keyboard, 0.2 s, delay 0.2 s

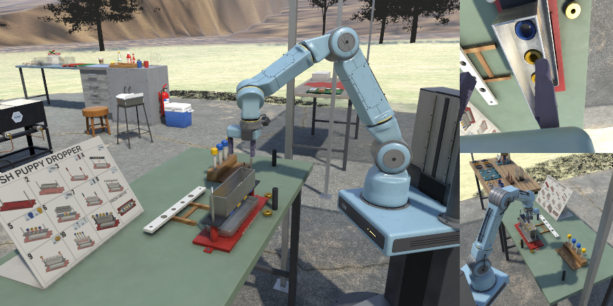R 61 387 1099, 2 100 6, 91 1 -41, 66. Camera 596, -1 33 94, 100 2 0

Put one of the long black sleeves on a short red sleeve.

> d16 f4 w46 i1 l1
